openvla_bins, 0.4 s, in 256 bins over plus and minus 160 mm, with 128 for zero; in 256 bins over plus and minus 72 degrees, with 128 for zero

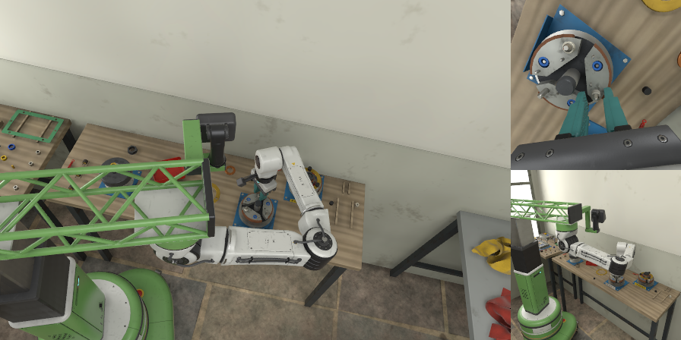R 19 87 1410, -10 53 84, -55 -73 40, 26. Base. Camera 1313, 10 -53 -84

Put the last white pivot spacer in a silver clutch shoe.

190 112 107 129 141 138 70 128 128 128
